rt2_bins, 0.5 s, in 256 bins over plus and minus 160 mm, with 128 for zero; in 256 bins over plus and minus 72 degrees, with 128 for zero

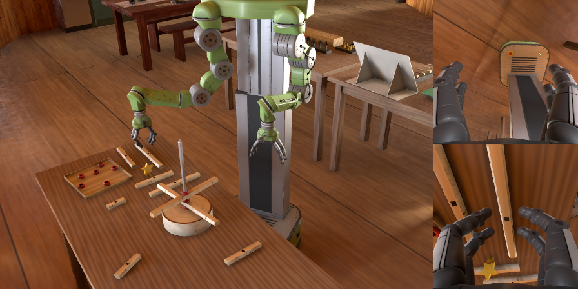R 330 -456 70, 4 6 -100, -81 59 0, 39, tips 18 -28 147, 18 28 147, -18 27 146, -18 -27 147. L 251 172 90, 0 0 -100, 0 -100 0, 126, tips 18 74 147, 18 -74 147, -18 -74 147, -18 74 147. Base. Camera 1889 825 1131, -76 -43 -48, -46 89 -6

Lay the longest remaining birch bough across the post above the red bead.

0 113 101 122 125 130 138 176 128 128 128 128 128 128 128 128 128 128 128 128 128 128 128 128 128 128 0 128 128 128 128 128 128 128 128 128 128 128 128 128 128 128
